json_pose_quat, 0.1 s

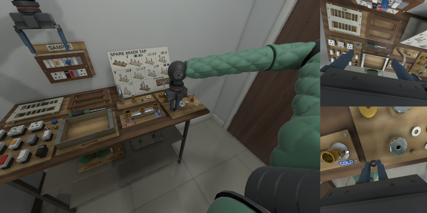R 565 -300 890, 0 0 -100, 1 -100 0, 20. L 827 184 1176, 0 0 -100, 0 -100 0, 110. Base. Head -23 38. Camera 141 -36 1294, 72 -31 -62, -39 -92 0
{"right": {"position": [0.565, -0.300, 0.890], "rotation": [0.002, 1.000, 0.007, 0.002], "gripper": 0.020}, "left": {"position": [0.827, 0.184, 1.176], "rotation": [0.002, -1.000, 0.000, 0.001], "gripper": 0.110}, "base": [0.000, 0.000, 0.000], "head": [-0.402, 0.663]}

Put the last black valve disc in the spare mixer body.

{"right": {"position": [0.581, -0.271, 0.919], "rotation": [0.002, 1.000, 0.007, 0.001], "gripper": 0.016}, "left": {"position": [0.827, 0.185, 1.176], "rotation": [0.001, -1.000, 0.000, 0.001]}}
